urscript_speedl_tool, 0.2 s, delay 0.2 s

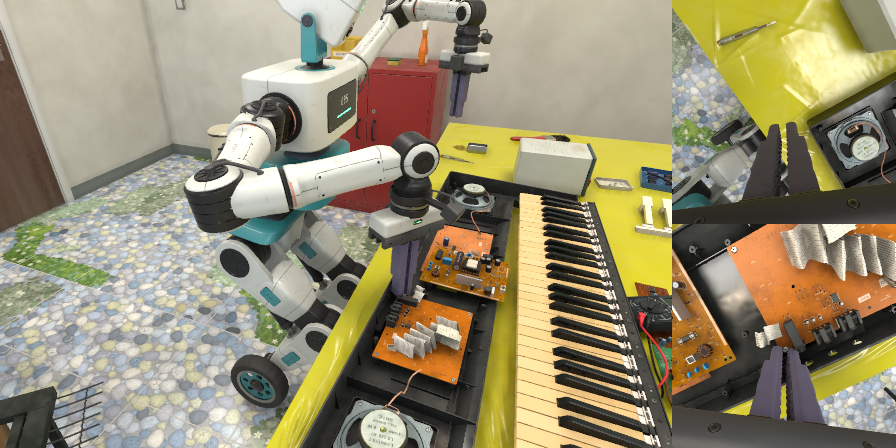R 121 477 595, 0 100 0, -86 0 -51, 6. L 353 309 1197, 0 100 0, 69 0 -72, 8. Base. Camera 516, 0 50 87, 100 0 0

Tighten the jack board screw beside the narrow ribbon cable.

speedl(in_tool([0.002, -0.013, 0.000, -0.01, 0.00, 1.78]), a=5) # right
rq_move(243) # right
speedl(in_tool([0.000, 0.000, 0.000, 0.00, 0.00, 0.00]), a=5) # left
rq_move(238) # left
set_base([0.000, 0.000, 0.00])
